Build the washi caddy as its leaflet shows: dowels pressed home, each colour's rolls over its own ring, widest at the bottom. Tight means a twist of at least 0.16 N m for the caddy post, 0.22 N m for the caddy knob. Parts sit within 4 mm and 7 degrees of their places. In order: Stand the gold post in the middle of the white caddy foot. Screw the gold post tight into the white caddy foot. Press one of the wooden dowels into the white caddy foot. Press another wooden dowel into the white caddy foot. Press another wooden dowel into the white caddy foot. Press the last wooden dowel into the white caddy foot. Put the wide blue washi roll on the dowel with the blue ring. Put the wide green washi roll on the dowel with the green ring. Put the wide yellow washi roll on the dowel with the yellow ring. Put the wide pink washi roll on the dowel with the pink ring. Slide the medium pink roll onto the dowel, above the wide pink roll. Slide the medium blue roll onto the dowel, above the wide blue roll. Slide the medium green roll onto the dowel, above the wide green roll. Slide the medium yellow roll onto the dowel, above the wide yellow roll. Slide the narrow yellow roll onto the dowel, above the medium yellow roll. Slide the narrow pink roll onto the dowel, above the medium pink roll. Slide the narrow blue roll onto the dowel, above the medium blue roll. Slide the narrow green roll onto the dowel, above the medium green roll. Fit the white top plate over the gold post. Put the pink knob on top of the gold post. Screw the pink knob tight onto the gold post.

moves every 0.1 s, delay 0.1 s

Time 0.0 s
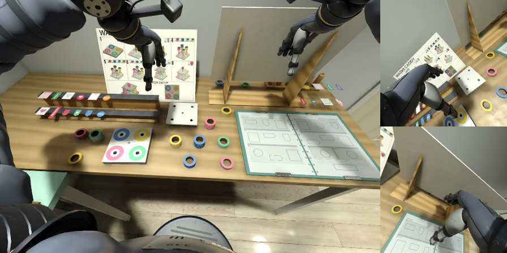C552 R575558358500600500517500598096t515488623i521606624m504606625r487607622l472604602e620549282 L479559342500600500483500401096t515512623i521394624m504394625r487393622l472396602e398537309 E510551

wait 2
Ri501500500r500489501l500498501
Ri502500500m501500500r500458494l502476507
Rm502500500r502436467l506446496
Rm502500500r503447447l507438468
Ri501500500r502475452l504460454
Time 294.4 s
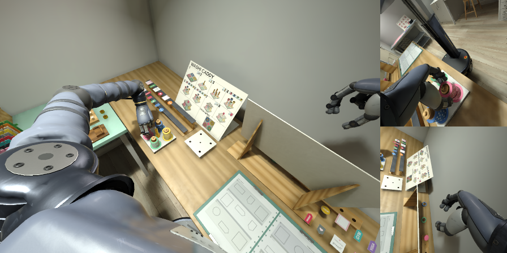C552 R600573313501600500491500600035t515522624i524572625m507571625r490540566l478539560e636547219 L443662370500600500469500595048t515486625i525423626m506422625r490457556l478458551e417577331 E530552

Lr500500504l500501502
Lr500500503l501502504
Lr500500502
Lt500499500r500500502l501501504
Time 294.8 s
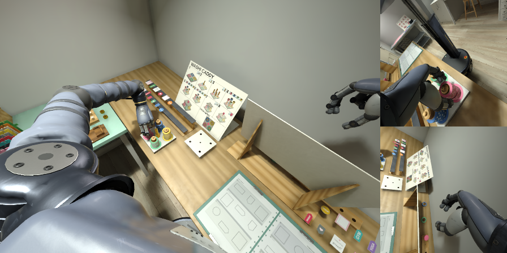C552 R600572313501600500491500600035t515522624i524572625m507571625r490540566l478539560e636547220 L443662370500600500469500595054t515488625i524419626m506419625r490459563l478461556e417577331 E530552

Lr500500502l500500502
Lr500500502
L500499500l500500501
R500495500e500495500 L500495500r500501501e501493502
R500487500e500487500 L500487500e502485502
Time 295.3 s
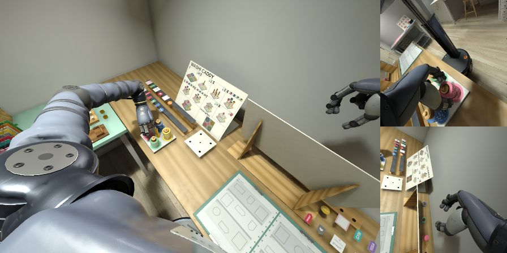C552 R600572313501600500491500600035t515522624i524572625m507571625r490540566l478539560e636547220 L443662370500600500469500595053t515487625i524419626m506419625r490459565l478461559e417577331 E530552

R500479500e500479500 L500479500e501479501
R500475499e500476500 L500475499e499476500
R500473499e500477501 L500474499e498476500
R500475500e500478501 L500475500e499477500
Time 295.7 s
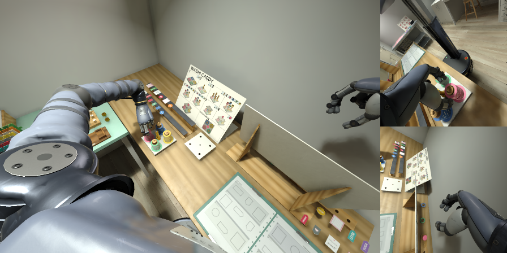C552 R600572313500600500491500600035t515522624i524572625m507571625r490540566l478539560e636545220 L443661371500600500469500595053t515487625i524419626m506419625r490460566l478461560e416574331 E530552

R500481500e500479500 L500480500e501480500
R500489500e500484499 L500488500e503486501
Le502493501
L500500500
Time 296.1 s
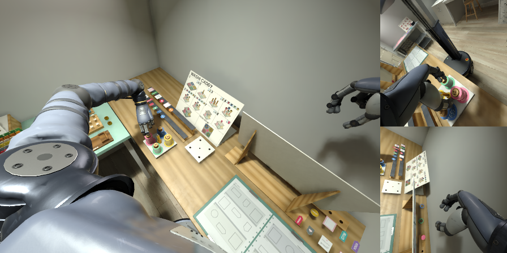C552 R600573313501600500491500600035t515522624i524572625m507571625r490540566l478539560e636547220 L443662371500600500469500595053t515487625i524419626m506419625r490460566l478461560e417576332 E530552

hold
hold
hold
B500500501
B501500508
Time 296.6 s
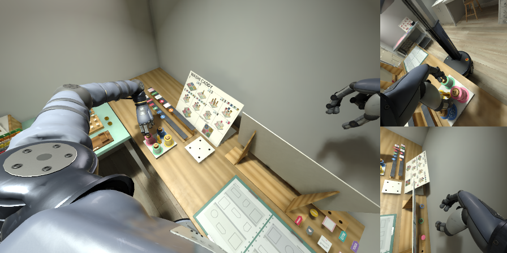C552 R600573313501600500491500600035t515522624i524572625m507571625r490540566l478539560e636547220 L443662371500600500469500595053t515487625i524419626m506419625r490460566l478461560e417576331 E530552

B502500518
B502500529
R498500502 L498501501 B503500539
B504500548
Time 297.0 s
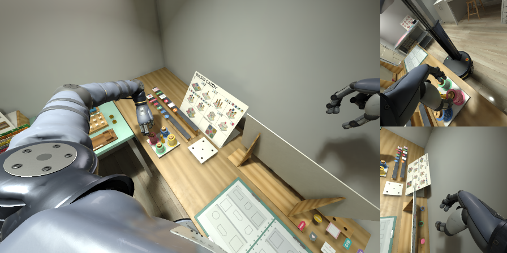C552 R600573313500600500491500600035t515522624i524572625m507571625r490540566l478539560e635547220 L442661371500600500469500595053t515487625i524419626m506419625r490460566l478461560e417576332 E530552

L498500499 B505500555
L499500499 B505500561
R499500500 B506500568
L499500500500499500500 B506500573
